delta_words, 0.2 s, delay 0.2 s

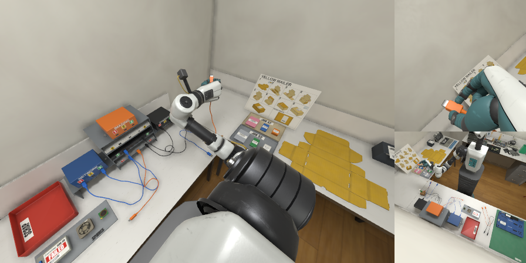R 63 288 560, 7 18 98, 98 -18 -4, 5, tips 16 33 124, 16 61 125, 7 45 63, -10 43 56, -22 41 51. Base. Head -50 48. Camera 748, 0 75 67, 100 0 0

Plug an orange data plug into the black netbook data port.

R left 8 up 65 near 26 tipaway 4 close 5t501512497i502488496m500500500r500500500l500500500 B500500500 E501500
